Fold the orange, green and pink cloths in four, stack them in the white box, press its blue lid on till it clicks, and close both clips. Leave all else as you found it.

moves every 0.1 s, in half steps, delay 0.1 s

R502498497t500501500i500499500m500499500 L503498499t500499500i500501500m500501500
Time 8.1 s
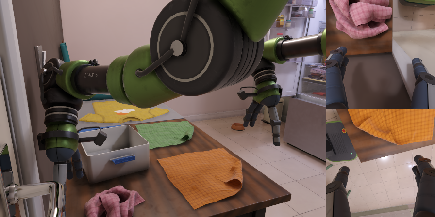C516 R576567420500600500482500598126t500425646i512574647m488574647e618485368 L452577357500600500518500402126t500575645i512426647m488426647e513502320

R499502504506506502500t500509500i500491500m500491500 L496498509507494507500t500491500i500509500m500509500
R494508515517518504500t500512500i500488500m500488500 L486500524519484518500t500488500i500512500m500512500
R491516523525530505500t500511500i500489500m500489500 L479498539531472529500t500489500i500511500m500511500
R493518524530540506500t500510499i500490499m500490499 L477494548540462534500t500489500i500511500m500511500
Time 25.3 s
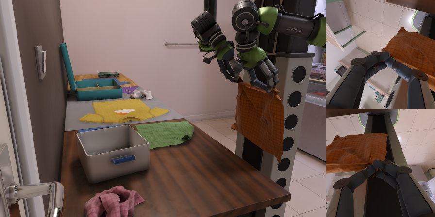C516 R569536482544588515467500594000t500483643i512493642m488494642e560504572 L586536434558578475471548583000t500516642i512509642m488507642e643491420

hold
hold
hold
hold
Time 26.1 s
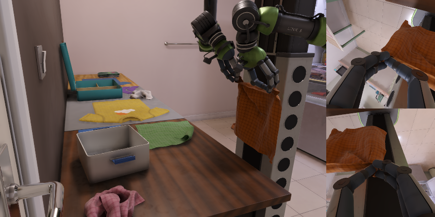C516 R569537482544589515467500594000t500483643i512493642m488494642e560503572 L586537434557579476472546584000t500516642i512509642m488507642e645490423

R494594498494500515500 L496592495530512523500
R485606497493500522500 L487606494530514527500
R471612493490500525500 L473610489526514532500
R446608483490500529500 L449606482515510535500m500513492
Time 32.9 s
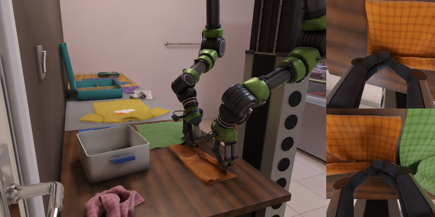C516 R530601471501600500456500590000t500483643i512493642m488495642e562509554 L552601425508599489457514589000t500514641i512509642m488506643e624502447

L500504500499500502500
hold
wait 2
R499502504 L502500497
R498504506t500518493i500494496m500494496 L504500493t500486495i500504496m500507495
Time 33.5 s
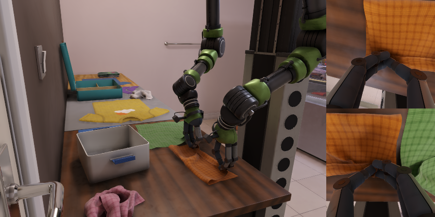C516 R530601471500600500456500590000t500483643i512493642m488495642e562509554 L552601425507599488457514589000t500514641i512509642m488506643e624502447

R494504513t500508499i500510502m500509502 L506498487498500499500t500496500i500488502m500491501
R491502520t500500502i500521504m500520504 L510498482494500498500t500503503i500477504m500480503
R488502525t500498503i500523504m500522504 L511498476491500496500t500506504m500479504
R486500527t500495503i500520503m500518503 L514498473488500492500i500484503m500484503
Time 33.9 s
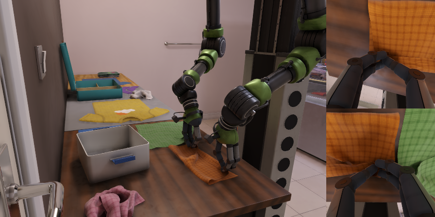C516 R529602473500600500456500590004t500485644i512506645m488507645e564509554 L553601423508599487457515589001t500513643i512495644m488495644e624501449

R486498527i500509501m500508501 L512496475487500491500t500504502
R488494525t500499501i500502501m500502500 L511490476487500491500
R492476519t500502500m500499500 L508470484488502489500
R496456507t500503499 L499450487489502488500
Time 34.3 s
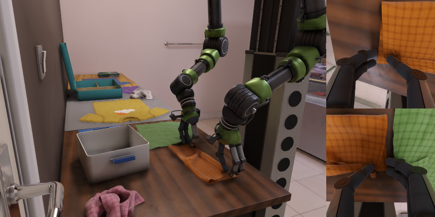C516 R527601477500600500456500590022t500479647i512518647m488518647e567508555 L555600419512597480458523588019t500520646i512484646m488484647e624501449

R500434478t500503499i500499500 L471434478494504484500i500499500
R503428449 L442430458503506485500t500499500
R506444410 L412438426516508491500
R507468379 L400446401526510501500
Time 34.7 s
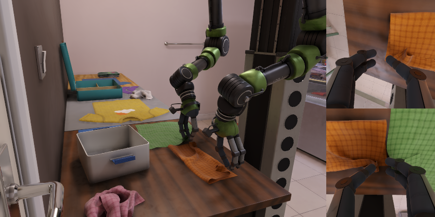C516 R527591473500600500456500590019t500482646i512517647m488517647e565509556 L551590414519596478462528588018t500519646i512483646m488483647e618505445

R508486367 L407450384532510514500
R508494370 L424450381532510524500
R509496395 L449456398527508528500
R510496422 L469464421520506528500
